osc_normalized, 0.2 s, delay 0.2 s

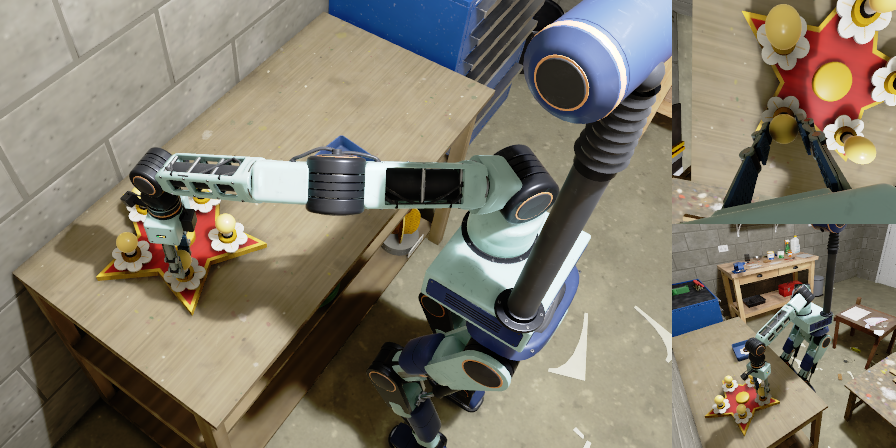R 554 371 95, 0 0 -100, 50 -87 0, 42. Camera -127 810 1260, 33 -49 -81, -81 -59 3

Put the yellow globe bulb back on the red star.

[0.000, 0.000, 0.000, 0.000, -0.010, 0.001, 0.20]
